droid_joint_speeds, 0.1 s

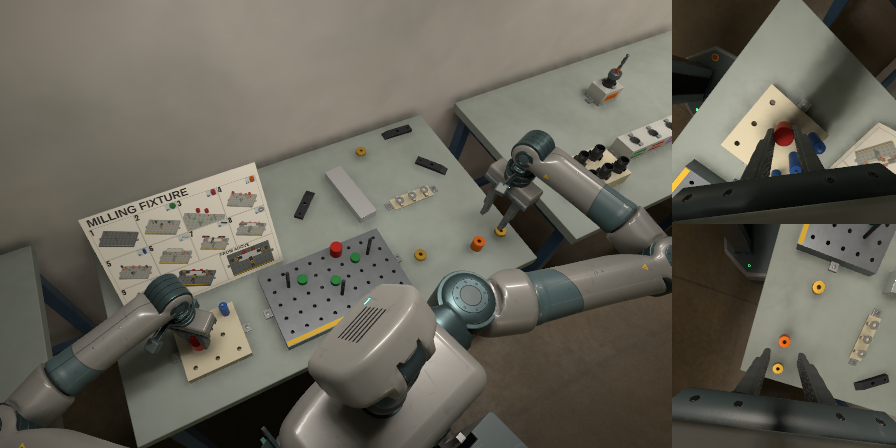R joints 93 123 -83 128 -86 98 -80, 202 -622 158, 0 0 -100, 100 -9 0, 49. L joints 77 39 -85 127 80 -93 32, 466 145 49, 0 0 -100, 82 57 0, 33. Torso joints 708. Base. Camera -5 166 1136, 39 -39 -83, -66 -75 4

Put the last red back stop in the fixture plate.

[0.00, 0.00, 0.00, 0.00, 0.00, 0.00, 0.00, 0.61, 0.12, 0.01, 0.09, 0.04, 0.18, -0.08, 0.03, 1.00, 0.001, 0.000, 0.000, 0.00]
